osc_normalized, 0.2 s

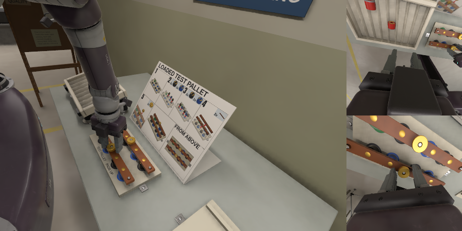R 306 135 67, 0 0 -100, 60 -80 0, 43. L 321 441 265, 1 0 -100, 0 -100 0, 40. Base. Camera 183 -302 514, 54 62 -57, 80 -59 11

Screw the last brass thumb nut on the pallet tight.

[0.002, 0.002, 0.000, -0.003, 0.004, 0.038, 0.08, 0.000, 0.000, 0.000, 0.000, 0.000, 0.000, 0.15, 0.000, 0.000, 0.000]
